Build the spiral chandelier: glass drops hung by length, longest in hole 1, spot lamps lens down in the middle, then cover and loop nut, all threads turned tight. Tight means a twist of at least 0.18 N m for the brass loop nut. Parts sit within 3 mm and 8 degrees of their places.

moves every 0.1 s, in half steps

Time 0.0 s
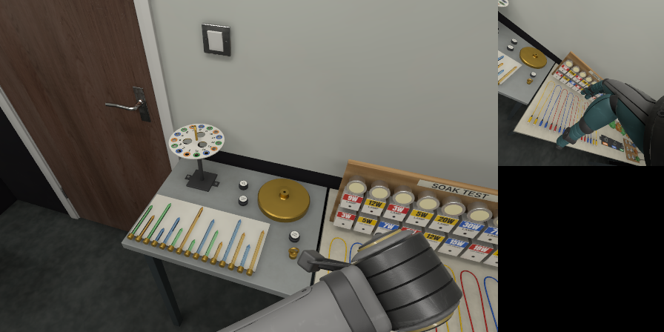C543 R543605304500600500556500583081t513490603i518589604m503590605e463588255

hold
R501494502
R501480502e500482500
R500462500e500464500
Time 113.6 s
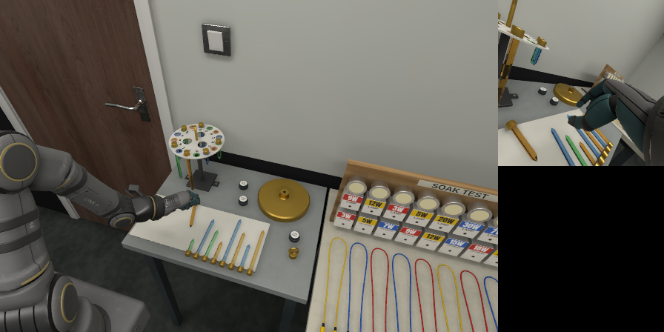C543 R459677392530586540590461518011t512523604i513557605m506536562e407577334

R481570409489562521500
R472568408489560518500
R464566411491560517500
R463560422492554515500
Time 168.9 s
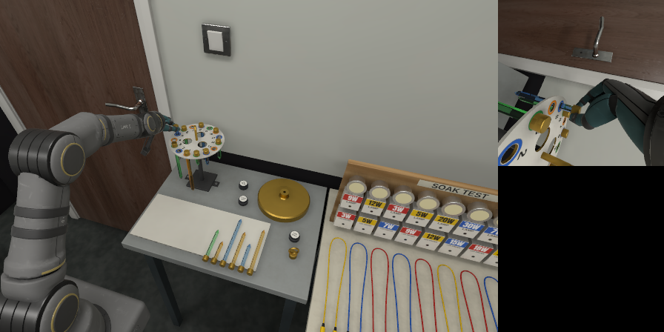C543 R439654458560565546443495582003t513528604i513552605m505534554e416587347

R500532500
R503518500
R500508500
hold
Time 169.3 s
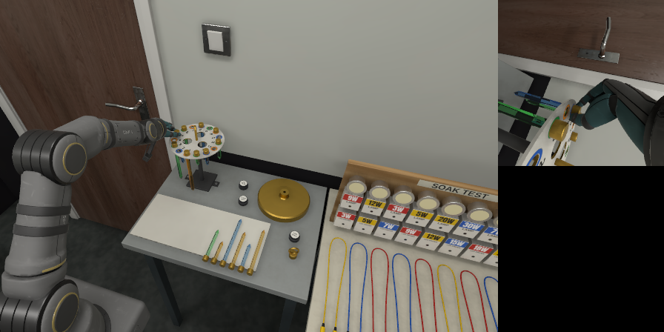C543 R439658458560565546443495582003t512528604i513552605m505534554e416588349

hold
hold
Rt501506498i501493498
Rt501500500i500499500
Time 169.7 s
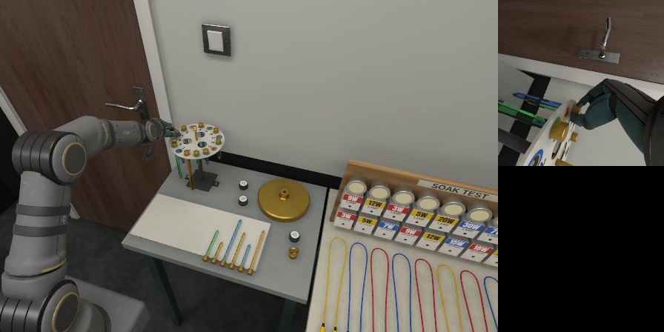C543 R439659458560565546443495582003t512528604i513552605m505534554e416588349

Rt500499500i500501500
Rt500499500i500502500
Rt500498500i500502500
hold
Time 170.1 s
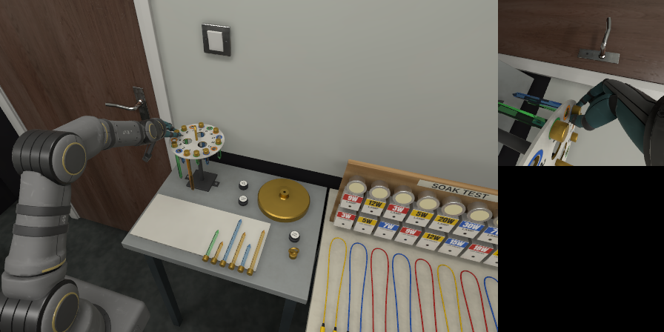C543 R439659458560565546443495582006t511526604i513555605m505534554e416588349

Rt501498500
Rt501498500
Rt501498500
hold
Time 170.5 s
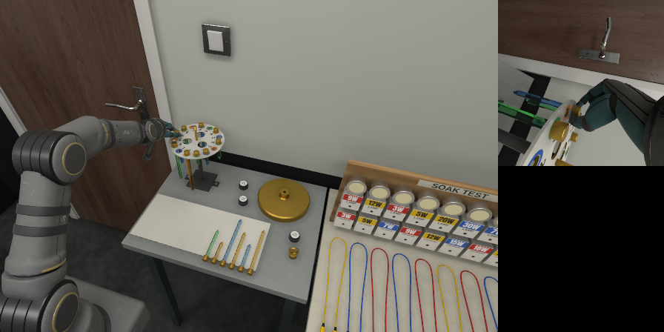C543 R439659458560565546443495582008t511524604i513556606m505534554e416588349

hold
hold
Rt501499500
hold
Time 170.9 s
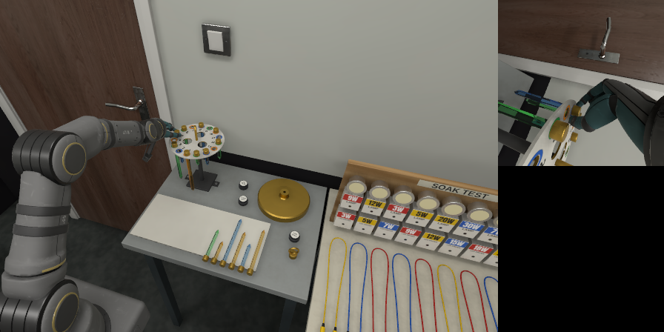C543 R439659458560565546443495582009t511523604i513556606m505534554e416588349

hold
hold
R501498501
R501494501
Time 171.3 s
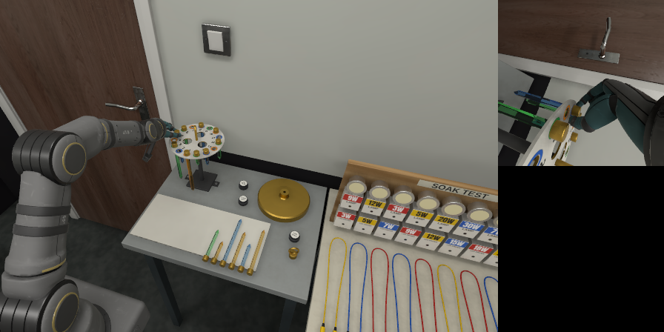C543 R439659458560565546443495582009t512523604i513556606m505534554e416588349

R501484501t501500501
R501470499501500501500m500500502
R503456492513502505500m501501504
R508446482526504511500m501502505
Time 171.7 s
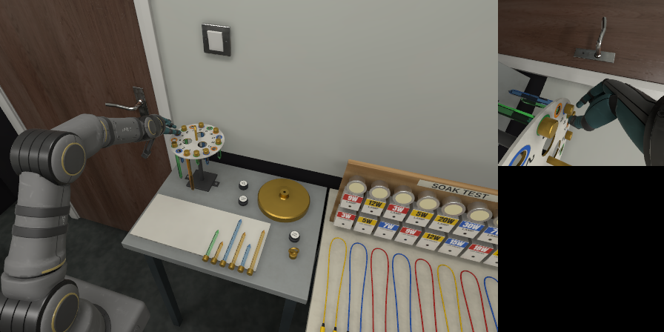C543 R439655458560565547443494582009t512523605i513556606m505534555e416587347

R517446465535508517500t500499500
R525452447539514521500m500501503e509462448
R534466422540524528500
R543480403540532534500m500500502
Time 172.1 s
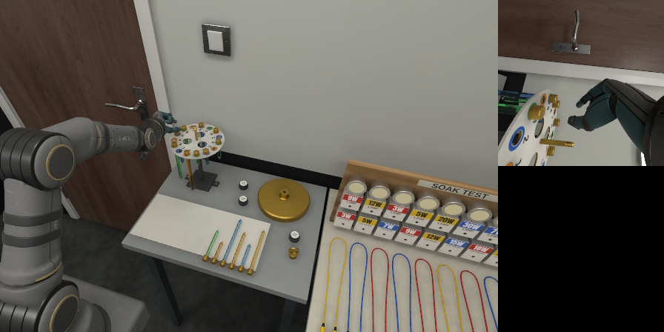C543 R443645450556560557452467581011t512522605i513556606m505536560e417580338

R548498390534538537500
R548516387528542539500
R547532391524546541500m500501501
R544544394521550540500
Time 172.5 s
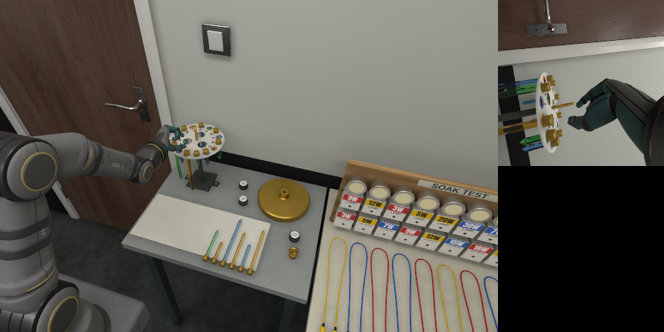C543 R451647430555562555483443581011t512522605i513556606m506536561e417575330

R541552400517552539500m500501501
R538560402516554537500
R533566406513556537500
R529570411513558537500
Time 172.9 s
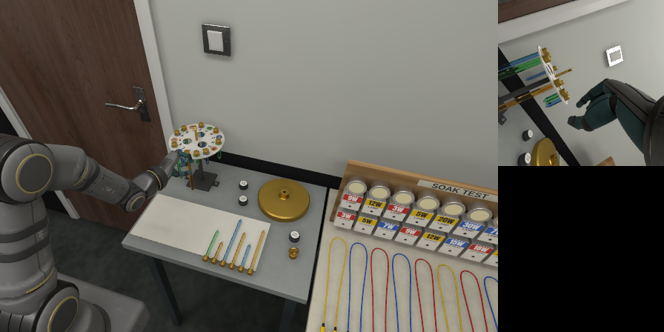C543 R457657412556570545523435573012t512522605i513556606m506536562e416575329

R525572412511558536500
R520572413511560536500
R519572414511560536500
R515570416513562534500
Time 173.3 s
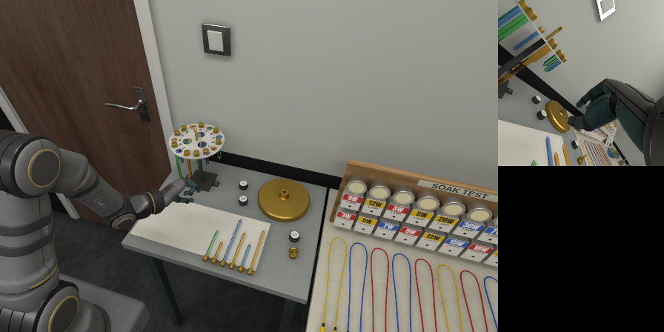C543 R461670396552579531560440552012t512522605i513556606m506537562e416577333

R513570414511562533500
R510568414513562532500
R510566414514562530500
R509562415517562530500
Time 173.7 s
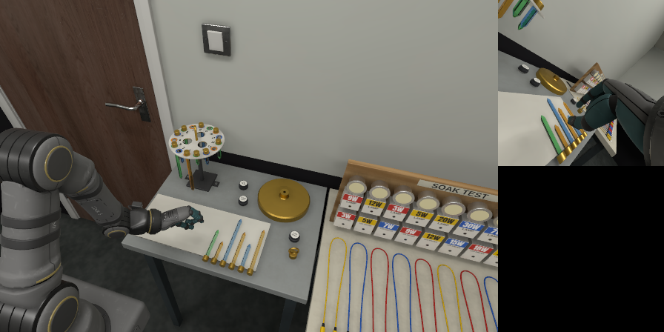C543 R463683380545587519585452519012t512522605i513556606m506537562e418580339

R510560420519564532500
R508558430521560532500
R509548451520548525500
R505534473516534518500
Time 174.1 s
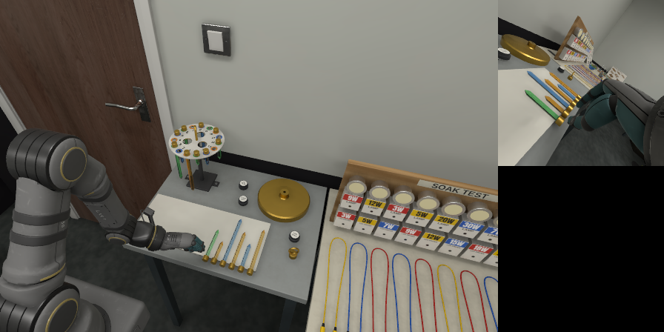C543 R464693367535592516593469481012t512522605i513556606m506537562e421583342

R505520490510518510500
hold
R503504500501504501500
hold
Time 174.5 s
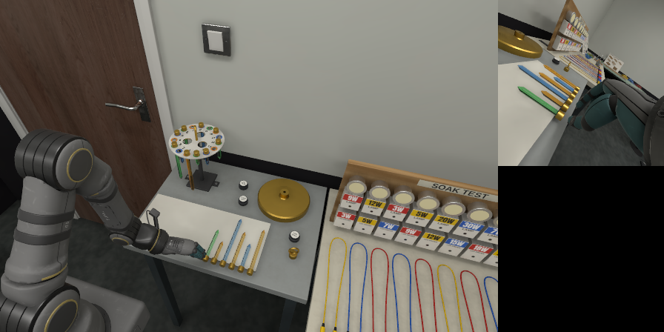C543 R465696365532593518592474472012t512522605i513556606m506537562e423584343

hold
hold
hold
R508508500517494495500
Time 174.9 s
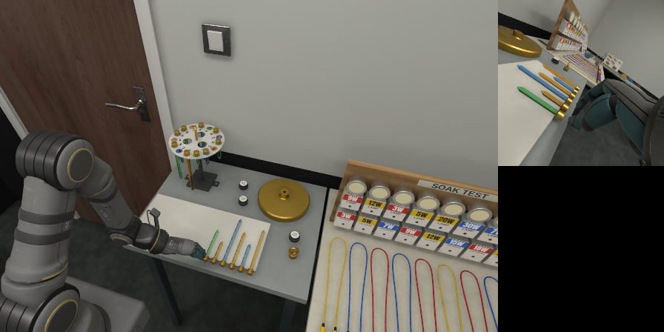C543 R465696365532593518592474471012t512522605i513556606m506537562e423584343

R514518501536488489500
R517532503552484485500e528556551
R514542506556484484500
R510546507546486488500
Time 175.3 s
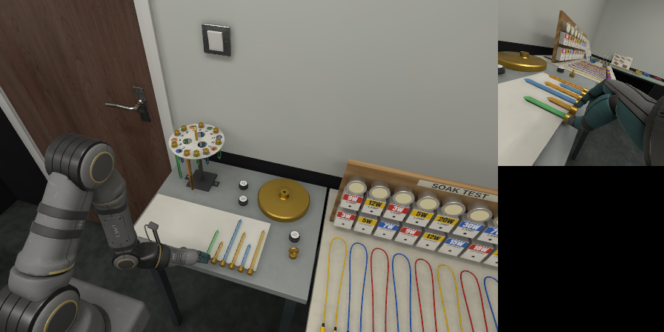C543 R467700367537582543592473472012t512522605i513556606m506537562e426592350

R505542509531490493500
R501532507516496496500
R497522506
R497512503
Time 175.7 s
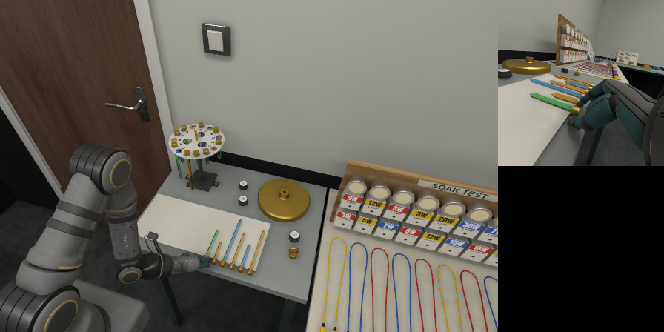C543 R468707368538574555592474472011t513523604i513556606m506537562e429603358

hold
Ri500500499
R501502501500500500500
hold
R501502501
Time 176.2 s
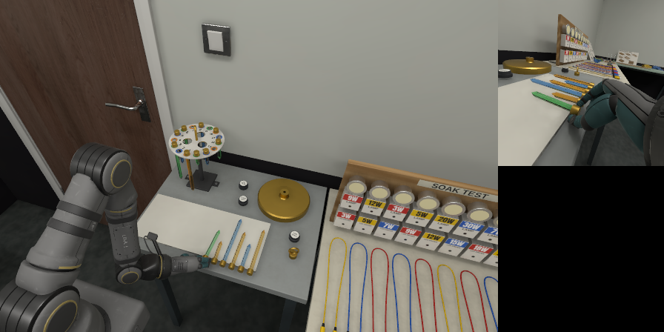C543 R467707368538574556592474472010t513524604i513556605m506537562e429604358

Rt499501500i500499500
Rt499504500i500497500
hold
Rt499503500
